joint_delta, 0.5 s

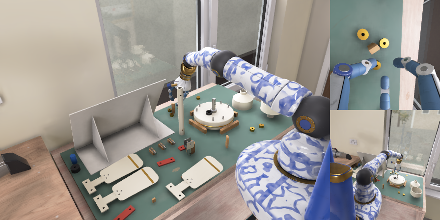R joints -1 76 -34 42 53 59 0, 763 -70 77, 28 16 -95, 84 -51 16, 36, tips 0 -26 147, 23 13 147, -23 13 147. Torso joints 565. Base. Camera -172 625 733, 72 -47 -52, -58 -81 -8

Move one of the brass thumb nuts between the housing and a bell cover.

R505530512491503476494501t500500500i500500500m500500500 B500500500
